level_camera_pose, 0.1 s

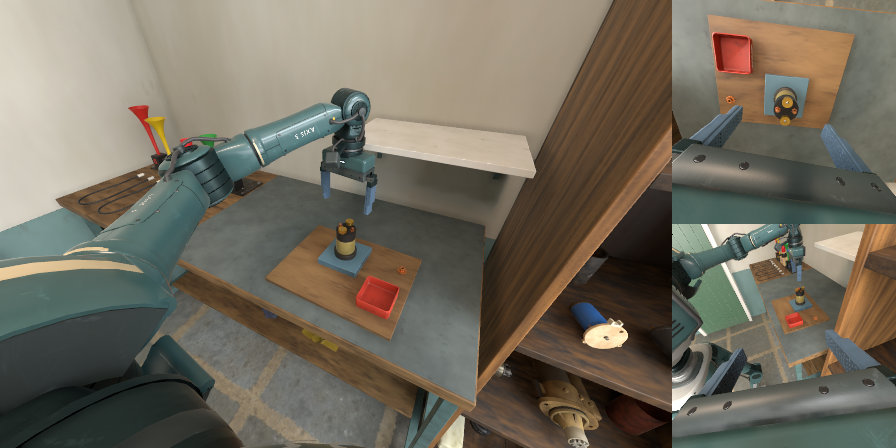R 385 179 82, -67 43 60, 64 -7 76, 110. L 24 312 522, -1 100 0, -81 -1 59, 110. Base. Head 34 36. Camera 535, 0 59 81, 100 0 0
R596545271433543560564493576110 L506578381499600500419499559110 B500500500 E500500

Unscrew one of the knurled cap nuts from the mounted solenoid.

L506579381499600500419499559070
